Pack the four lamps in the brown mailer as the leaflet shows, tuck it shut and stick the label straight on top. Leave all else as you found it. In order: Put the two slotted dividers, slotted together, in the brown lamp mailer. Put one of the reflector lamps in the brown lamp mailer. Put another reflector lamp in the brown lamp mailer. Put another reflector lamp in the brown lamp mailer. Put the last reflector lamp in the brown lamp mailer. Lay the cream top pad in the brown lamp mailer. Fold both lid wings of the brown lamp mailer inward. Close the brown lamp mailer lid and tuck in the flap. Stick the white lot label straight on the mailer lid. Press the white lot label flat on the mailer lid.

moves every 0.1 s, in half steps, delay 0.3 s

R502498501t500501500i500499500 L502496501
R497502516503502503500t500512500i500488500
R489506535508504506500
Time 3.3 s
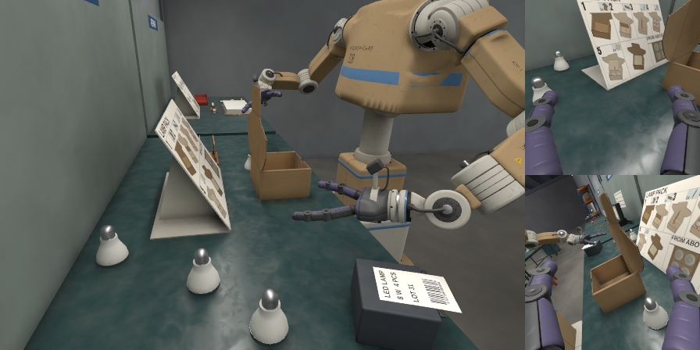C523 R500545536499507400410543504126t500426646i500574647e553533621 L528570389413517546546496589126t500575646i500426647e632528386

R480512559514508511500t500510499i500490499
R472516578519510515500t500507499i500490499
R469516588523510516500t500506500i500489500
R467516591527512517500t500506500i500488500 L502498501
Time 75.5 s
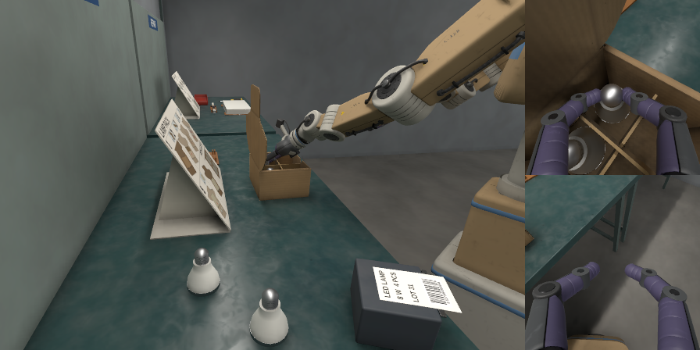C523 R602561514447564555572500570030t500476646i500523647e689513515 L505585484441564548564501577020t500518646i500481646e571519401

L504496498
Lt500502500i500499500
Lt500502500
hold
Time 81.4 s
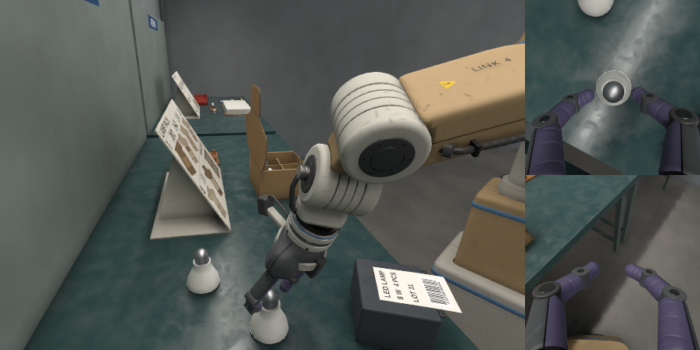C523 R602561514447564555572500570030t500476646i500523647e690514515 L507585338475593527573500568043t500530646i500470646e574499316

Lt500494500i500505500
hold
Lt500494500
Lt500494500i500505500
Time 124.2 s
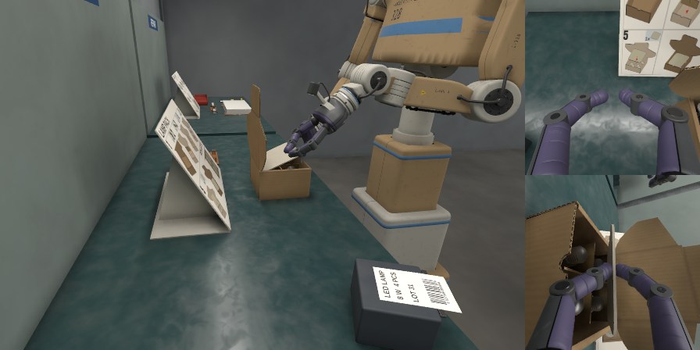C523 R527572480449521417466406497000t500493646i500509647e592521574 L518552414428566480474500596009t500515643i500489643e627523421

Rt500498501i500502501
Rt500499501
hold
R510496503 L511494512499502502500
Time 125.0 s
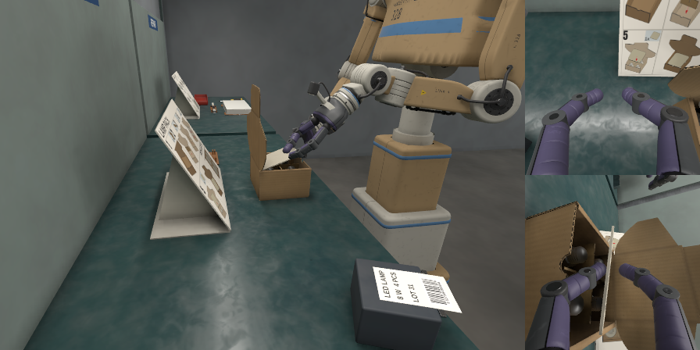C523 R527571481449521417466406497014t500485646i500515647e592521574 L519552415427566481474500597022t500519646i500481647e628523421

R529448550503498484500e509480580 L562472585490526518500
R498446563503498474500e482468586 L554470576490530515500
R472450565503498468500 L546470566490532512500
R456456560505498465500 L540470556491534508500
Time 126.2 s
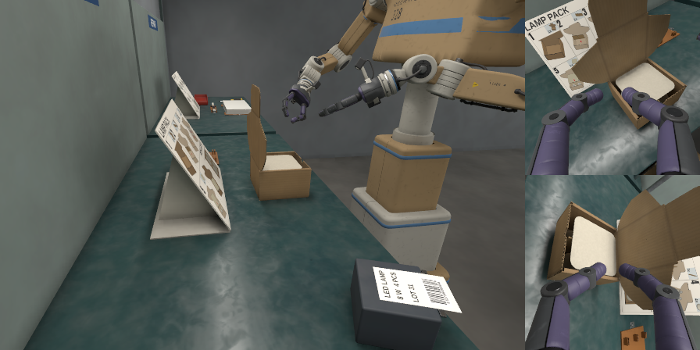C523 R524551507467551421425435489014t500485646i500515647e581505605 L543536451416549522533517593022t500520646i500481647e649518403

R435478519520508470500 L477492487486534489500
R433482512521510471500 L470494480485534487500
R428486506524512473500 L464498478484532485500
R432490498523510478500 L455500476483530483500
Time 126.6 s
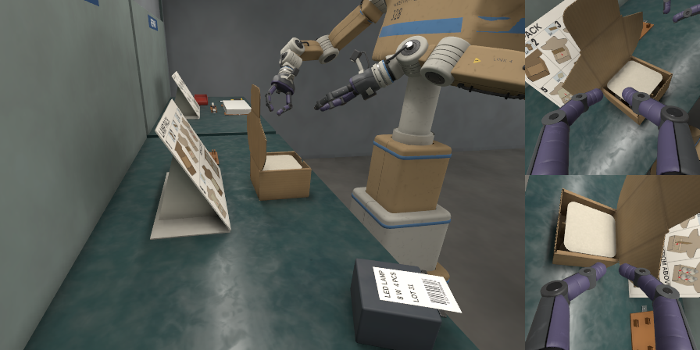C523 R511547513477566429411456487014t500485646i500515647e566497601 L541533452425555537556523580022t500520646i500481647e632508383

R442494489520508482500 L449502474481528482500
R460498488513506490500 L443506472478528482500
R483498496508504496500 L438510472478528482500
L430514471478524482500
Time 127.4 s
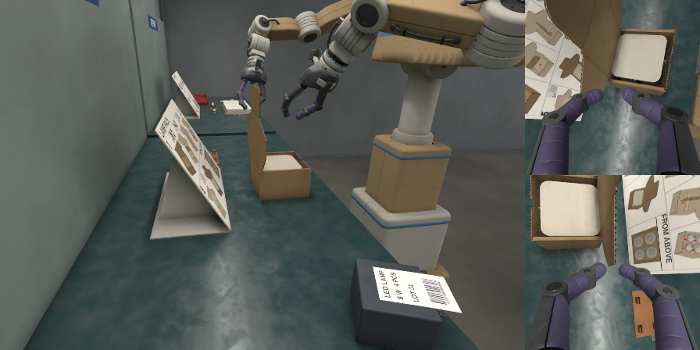C523 R490545514490584446402482491014t500485646i500515647e544478576 L520537442458579544588523542022t500520646i500481647e594488383

L485504490
hold
hold
R506496499
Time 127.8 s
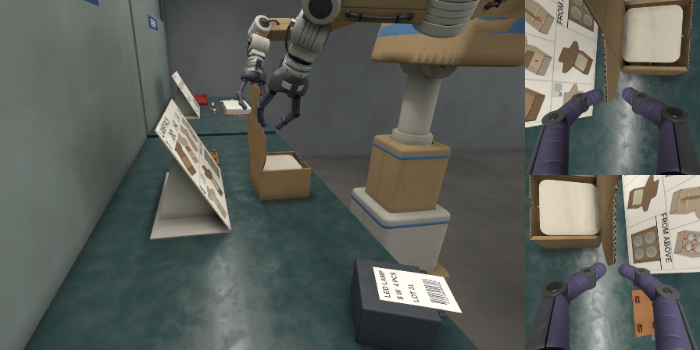C523 R490545514489584447402482491014t500485646i500515647e544479576 L507542437472588537594518529022t500520646i500481647e578477395

hold
hold
R507496501
R508494499 L506498502
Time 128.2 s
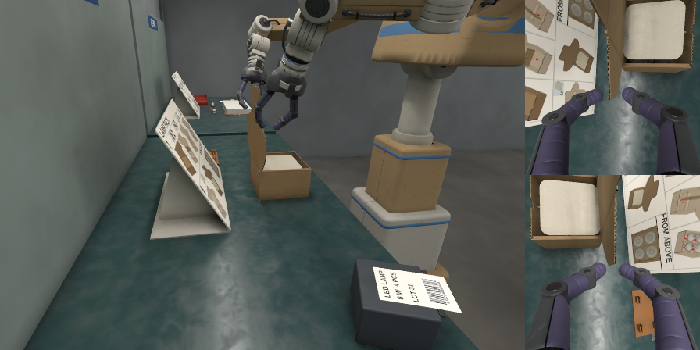C523 R490545514489584447402481491014t500485646i500515647e545479577 L506542437471589536594519529022t500520646i500481647e577477396

hold
hold
hold
R506502487 L501510496
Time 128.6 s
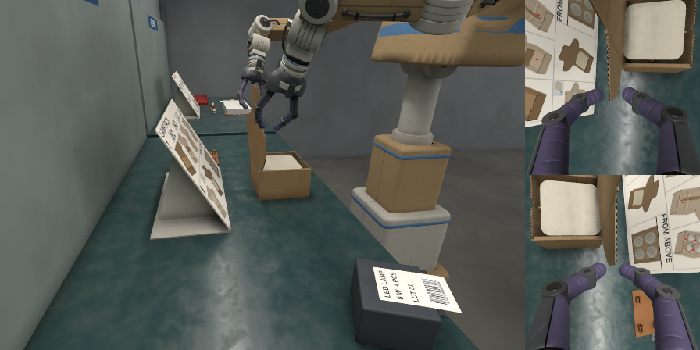C523 R490545514489584447402481491014t500485646i500515647e545479577 L506542437471589536594519529022t500520646i500481647e578477396

R506508474 L499524492
R505512468 L499530492
R506512471 L499528494
R505514475 L497524500
R504516483 L496520507499500502500
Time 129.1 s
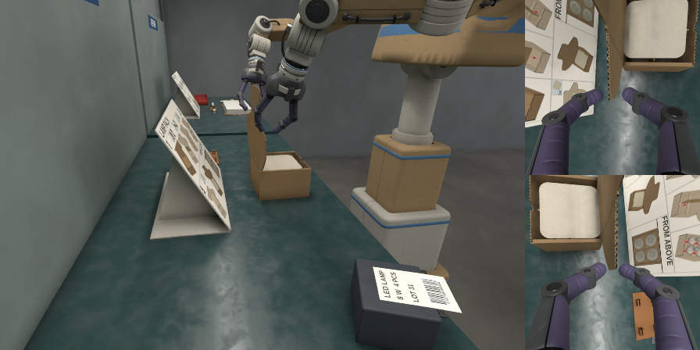C523 R490546511489584446402482491014t500485646i500515647e544479574 L506545436471589536594519529022t500520646i500481647e577478397

R503516487 L497518510
R503516490 L498516509
R505510494 L502510507
R505500497
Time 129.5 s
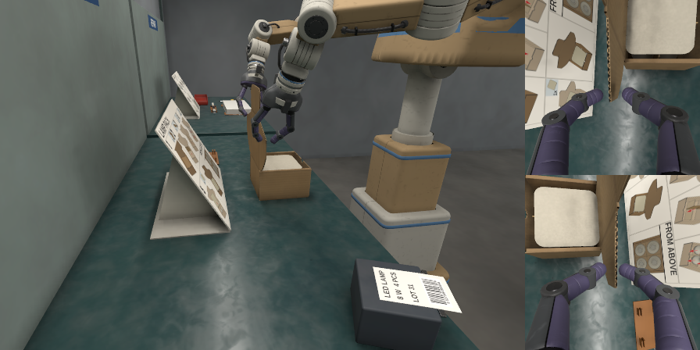C523 R490550506489584446402482491014t500485646i500515647e544479568 L504551436471589536594519529022t500520646i500481647e577479400

hold
hold
hold
L504496501
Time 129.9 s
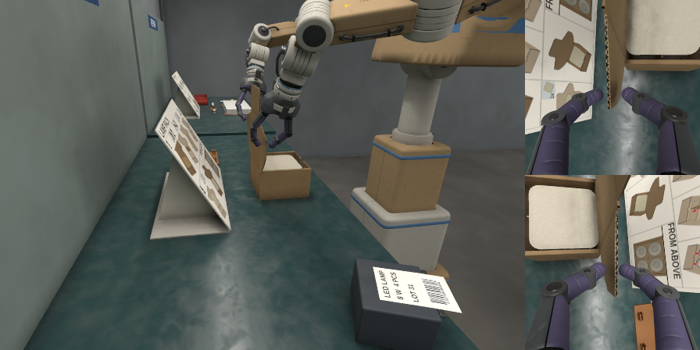C523 R490553504489584446402482491014t500485646i500515647e544480565 L504554437471589536594519529022t500520646i500481647e576480402

R507496504
R509494505
hold
hold
hold
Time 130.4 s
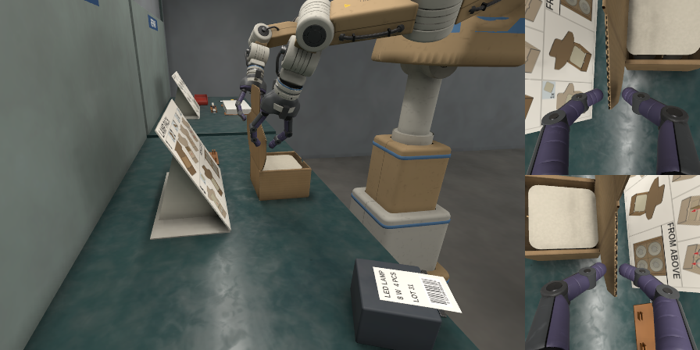C523 R490552504489584447402481491014t500485646i500515647e544480565 L504554437471589536594519529022t500520646i500481647e576480402

Rt500505500i500494500 Lt500495500i500505500
hold
Rt500505500i500494500 Lt500494500i500506500
Rt500505500i500494500 Lt500495500i500506500
Rt500505500i500494500 Lt500495500i500506500
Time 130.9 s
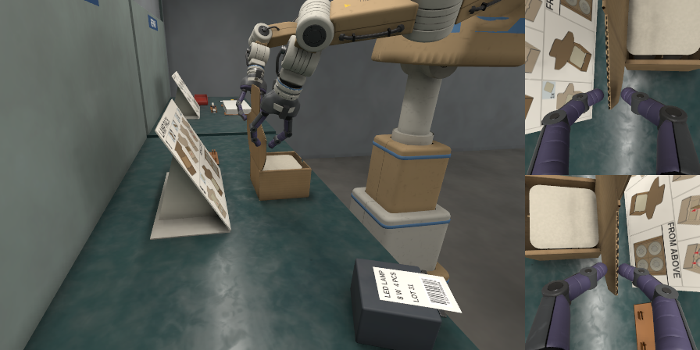C523 R490552504489584447402481491009t500487646i500513647e544480566 L504554437471589536594519529017t500517646i500483647e576480402

Rt500501500i500497499 Lt500495500i500506500
Rt500505497i500491495 Lt500494500i500506500
Rt500510495i500484491 Lt500496500i500503500
Rt500513493i500481489 Lt500495497i500508496
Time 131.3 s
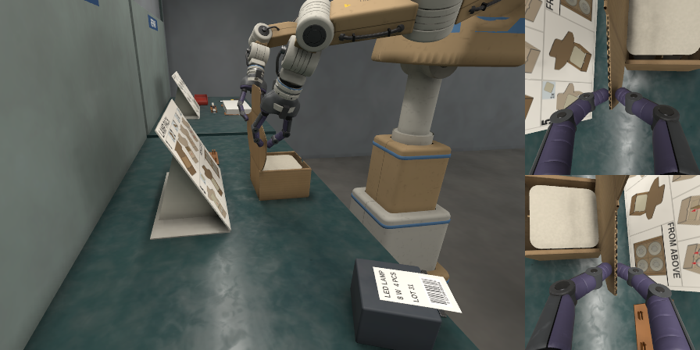C523 R490552504489584447402481491000t500492647i500508648e544480566 L504554437471589536594519529004t500511646i500490647e576480402

Lt500491495i500515492
Ri500481491 Lt500488493i500520489
Li500518490
Lt500487494i500519490
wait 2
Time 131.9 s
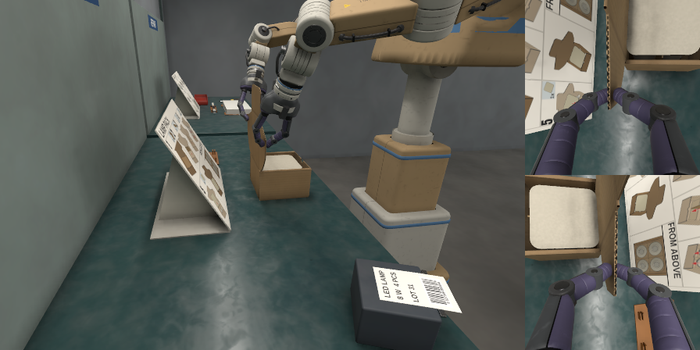C523 R490552504489584447402482491000t500493645i500507646e544480566 L504554437471589536594519529000t500507646i500493646e576480402

hold
hold
L507492501
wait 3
R512498502497510500500 L510496503503492500500
R519498502494520498500 L518496507506480499500
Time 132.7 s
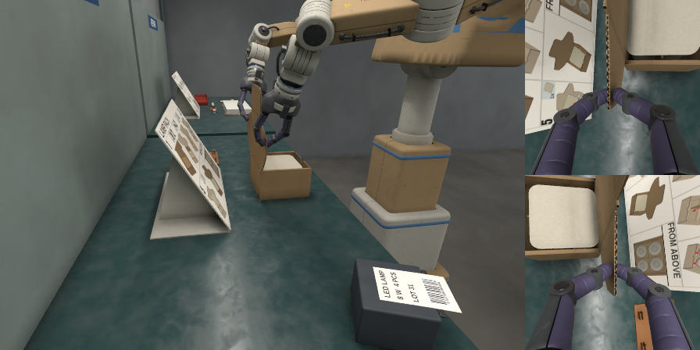C523 R490552504489584447402482491000t500493645i500507647e544480566 L504554437471589536594519529000t500507646i500493646e576480401

R527498502490532497500 L528496513510466500500
R533498501485542496500 L536498516516456503500
R537498499483548496500 L538498520517450504500e559552468
R535498495483548496500e548552539 L535498523518450507500
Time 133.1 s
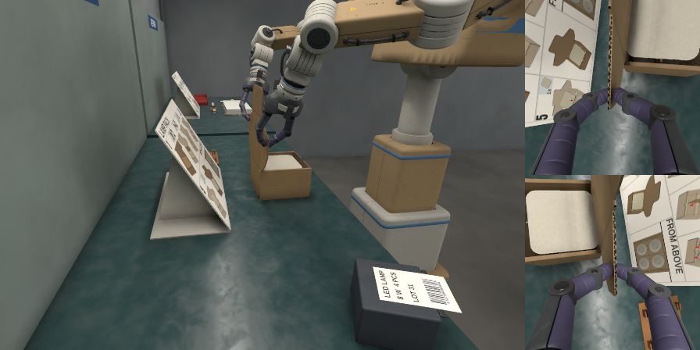C523 R491552505485583446402482501000t500493645i500507647e546484571 L506554437468588535591518538000t500507646i500493646e579483399

R534500489483548496500 L533500529519452508500
R535500485481548498500 L530502533521452509500
R535500485482546500500 L529502534521454512500
R534502484482546500500 L529502534520454516500
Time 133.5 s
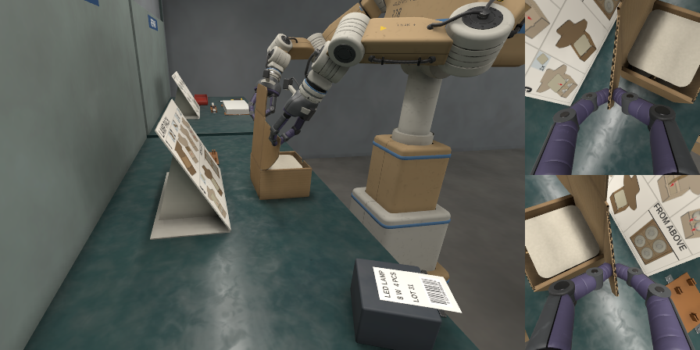C523 R497553505468577445408487536000t500493645i500507647e557497582 L513554440453583531570514570000t500507646i500493646e591493391

R534504481482546500500 L526502537519454518500
R533504478483544502500 L521504541518456520500e548540524
R532504477483544505500 L520506542518456520500e532534531
R529506477483544505500e529522474 L520506539516456521500
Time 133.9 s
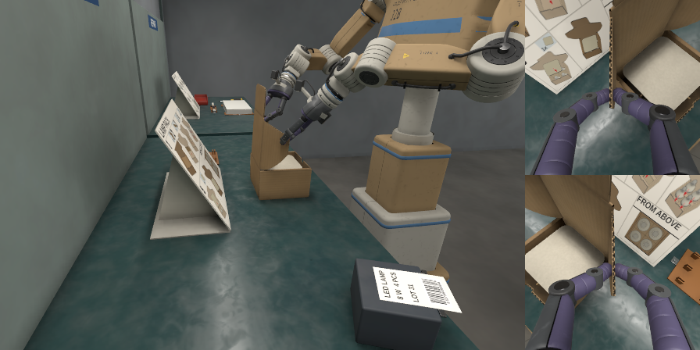C523 R503553502450571450425494566000t500493645i500507647e569507585 L518555446437574523542507590000t500507646i500493646e604504392

R529508477485544503500e515516463 L520510539515460523500
R528508479486540504500 L515510535511464522500
R524508483488532505500 L512510530508470519500
R520508488491524505500 L511508524507476516500
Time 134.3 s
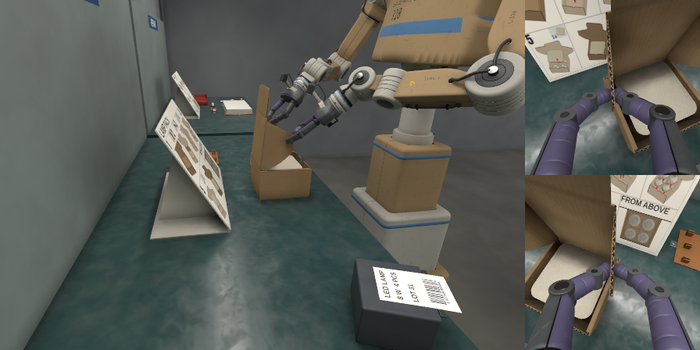C523 R509554498435565461450503587000t500493645i500507647e578514582 L521556454423563510511497599000t500507646i500493646e612512398

R518508491491516505500 L510508519507486514500
R516506493492508504500 L510506513505494509500
R515510497496504505500 L512510510502500507500
R516512500498500506500 L514512509501502508500
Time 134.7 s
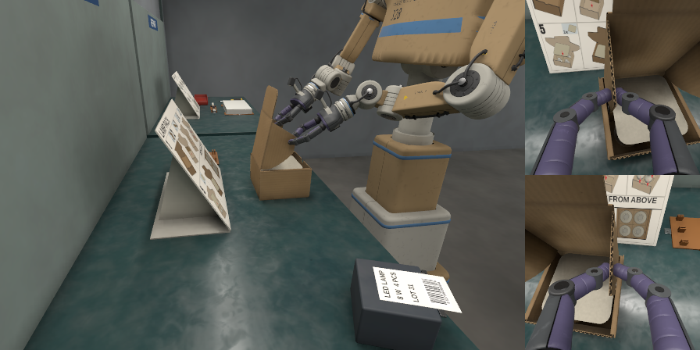C523 R513556495426560470469510595000t500493645i500507647e580516574 L523559459416554499492490599000t500507646i500493646e612517411

R517514501499498507500 L515514504500502510500
R517514504499498507500 L516514503499504507500
R517514504499496507500 L514514501498504506500
R516514503501496508500 L513516500496504507500
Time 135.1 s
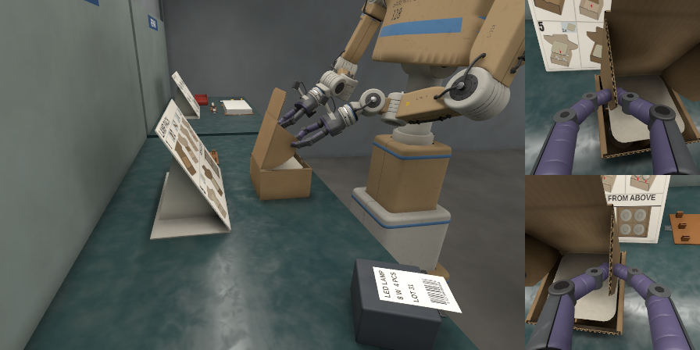C523 R515558495424557470471512595000t500492645i500507646e582518572 L526562461413549499492487599000t500507646i500493646e614519414

R514514501502496507500 L513514500496504507500
R513514503501496506500 L513514500498504506500
R513514503501498506500 L510514500498504506500
R513512503501498506500 L509514502498504506500
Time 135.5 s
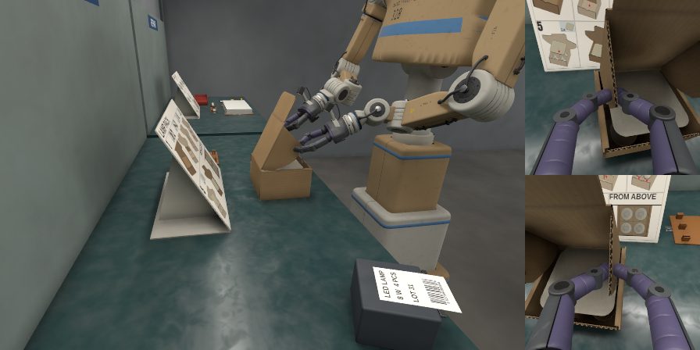C523 R518562496421553468469511594000t500492645i500507646e585519573 L528565461410545501495489599000t500508646i500493646e617520414

R513512503501496506500 L510514500498504506500e500500500
R510512503499498504500 L510512500499504504500
R507508501
L504502501
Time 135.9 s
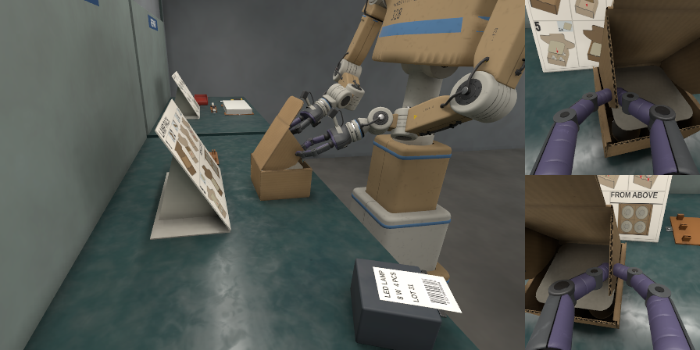C523 R520565496420550467467509594000t500492645i500507646e587519573 L530569461409541502498490599000t500508646i500493646e619520415

R503498500500498500500
R503498500 L502498501
hold
Rt500509496i500486493
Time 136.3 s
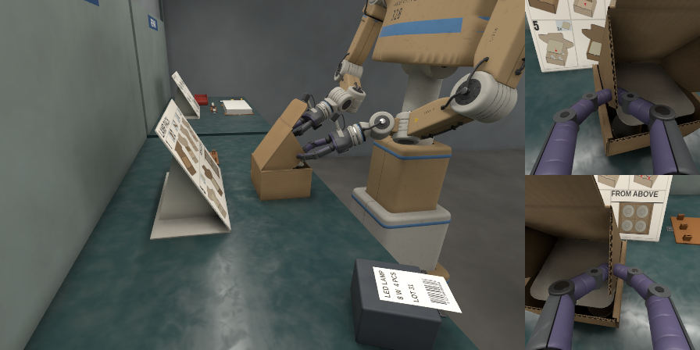C523 R521566496419549466466509594000t500492645i500507647e588520573 L530570461408539503500490600000t500508646i500493646e619520415

Rt500503499i500495498
Rt500499500i500501500
Rt500497500i500503500
Rt500495500i500504500
Rt500493500i500507500 Lt500487493i500518491
Rt500496500i500507499
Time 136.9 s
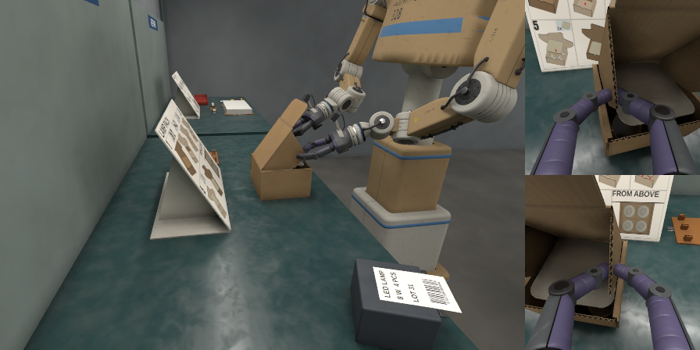C523 R521566496419548466466509594000t500491646i500508647e588520573 L530570461408539503500490600000t500508646i500493646e619520415

Rt500498500i500504500
Ri500501500
Ri500499500
R505496504e494498501
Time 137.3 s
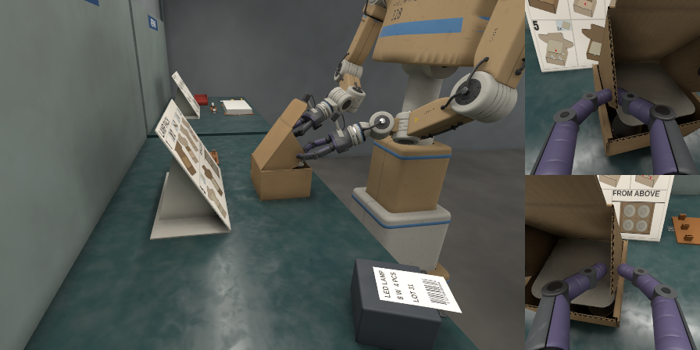C523 R521566496420549466466509593013t500485646i500514647e588520573 L530570461408539503500490600000t500508646i500493646e619520415

R518488510e500498510
R530476517501500498500e505498519
R513458526505496491500e486488540
R485448531508490484500e462474556
R463450526511486480500e450466558
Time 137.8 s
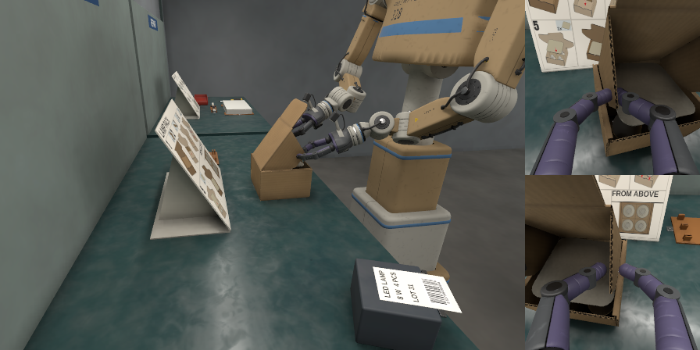C523 R522566497420549466466509594014t500485646i500515647e588520574 L530570461408539503500490600000t500508646i500493646e619520415

R456456519512486482500e454466547
R453460513511484483500e468474533
R450460511513482485500e489492507
R451466506514478483500e503512468
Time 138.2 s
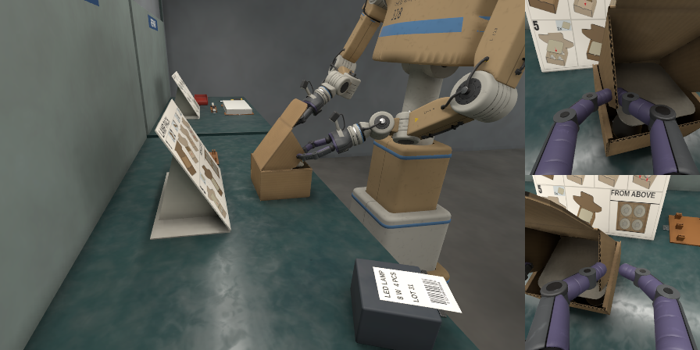C523 R521557502427558464461508592014t500485646i500515646e582515585 L530570461408539503500490600000t500508646i500493646e619520415

R453470503514476483500e498518433
R454472499514474483500e481510410
R464470481514466486500e456488399
R476462457513456490500 Lt500486493i500517492
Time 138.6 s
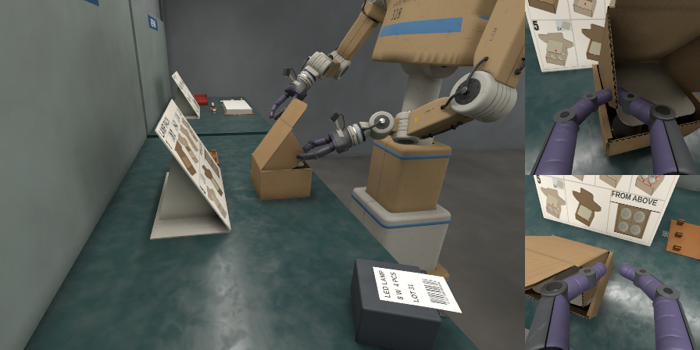C523 R510549504439569462450504587014t500485646i500515646e579513586 L530570461408539503499490600000t500508646i500493646e619520415

R511456439507456498500
R546454434499462504500
R571454439492472509500e501500477
R580458447488482508500e519514490
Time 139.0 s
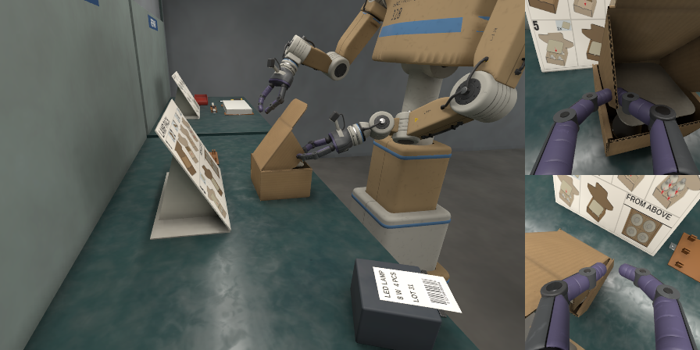C523 R502543500456578456431502572014t500485646i500515646e571511568 L530570461408539503499490600000t500508646i500493646e619520415

R573476464489490507500
R561494483492494504500
R552510499493496502500
R545520508493498502500
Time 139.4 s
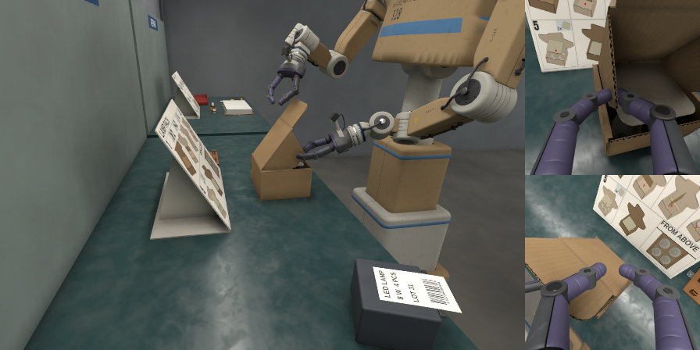C523 R515534487462573444417500556014t500485646i500515646e570511562 L530570461408539503500490600000t500508646i500493646e619520415

R541528510493500505500
R536532509492500506500
R532538508491500505500
R525544507491500505500t500498501
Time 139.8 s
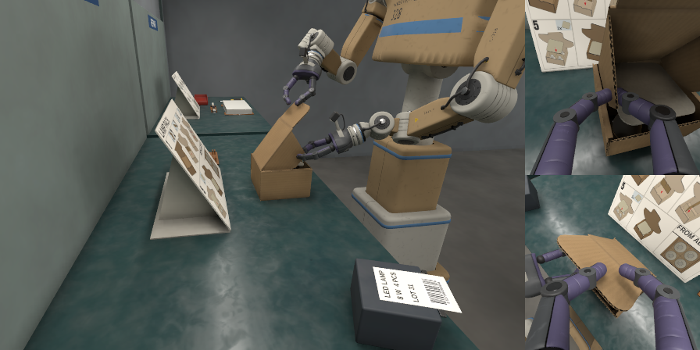C523 R526536485461569439416500554014t500485646i500515646e580517565 L530570461408539503500490600000t500508646i500493646e619520415

R518548507489500507500t500497501
R511548506488500508500
R505548504488500508500t500496501
R499548502491500508500t500499500
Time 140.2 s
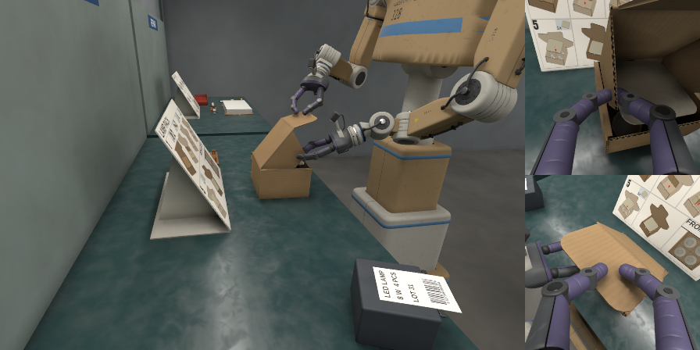C523 R532544486459564435416501554012t500487645i500515646e594521574 L530570461408540503500490600000t500508646i500493646e619520415

R499532502493500505500t500501500
Ri500501501
hold
hold
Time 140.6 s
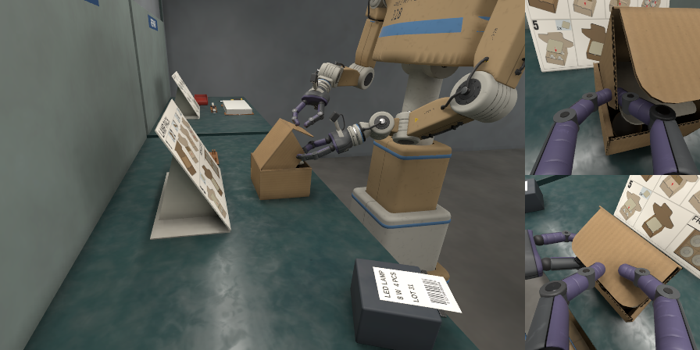C523 R533553486456557430415500553015t500483646i500514646e602522578 L530570461408539503500490600000t500508646i500493646e619520415

Ri500503501 Lt500489494i500514494
Lt500496498i500505498
Ri500503502 Lt500501500i500499500
Lt500503500i500497500
Ri500504502 Lt500505500i500496500
R499500502 Lt500507500i500494500
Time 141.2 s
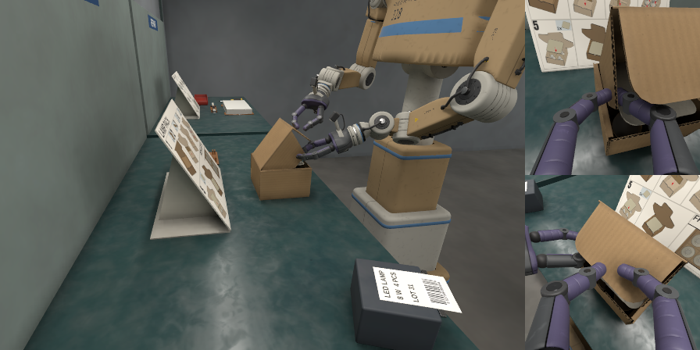C523 R533555486456555429415500553013t500485646i500513646e603522578 L530570461408539503500490600000t500508646i500493646e619520415

Ri500505501 Lt500505500i500494500
Lt500502500i500495500
Ri500506501 Li500499500
hold
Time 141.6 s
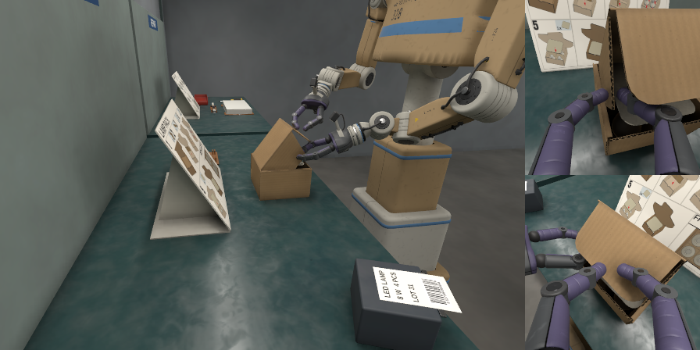C523 R533555486456555429415500553012t500485646i500513647e603522578 L530570461408539504500490600011t500515646i500487647e619520415

L506496499
Ri500506502 L521490499
Ri500506502 L540482499
L552476499
Ri500506502 L558470493
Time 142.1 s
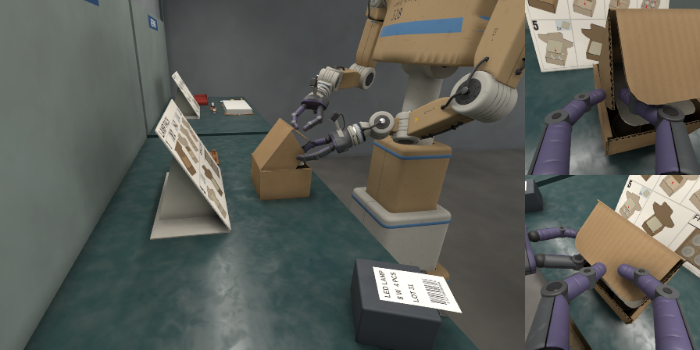C523 R532555486456555430415500553013t500485646i500514646e603522578 L530570461408539504500490600014t500515646i500485647e619520415

Ri500506502 L551460469e524492455
Ri500506502 L536452447
L499436458499504494500
L465422486497510485500
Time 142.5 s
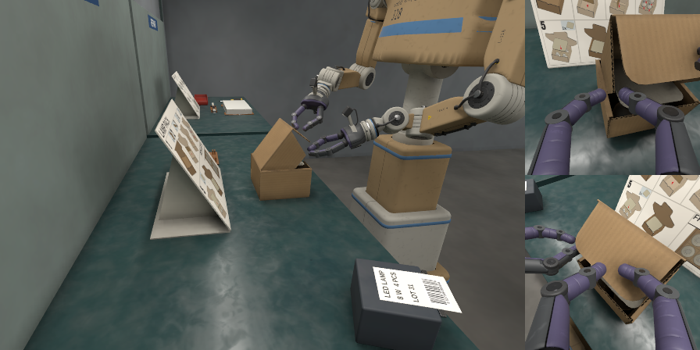C523 R533555487456555429415500553014t500485646i500515646e603522578 L540566460408540504500490600014t500515646i500485647e625521411

L452416520495516478500e436472471
L456416544493522477500e426468480
L472434547494524479500
L486458540494522482500
